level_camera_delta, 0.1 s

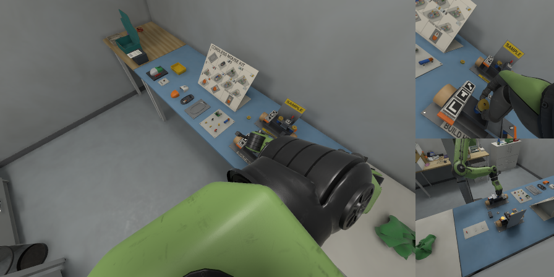R 251 677 336, 0 100 1, 69 -1 73, 9, tips 5 29 124, 22 62 127, 7 44 69, -10 42 62. Base. Camera 809, 0 88 48, 100 0 0

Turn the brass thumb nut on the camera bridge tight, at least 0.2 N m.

R500500498500501500507t506495500i497505500m500500500r500500500 B500500500
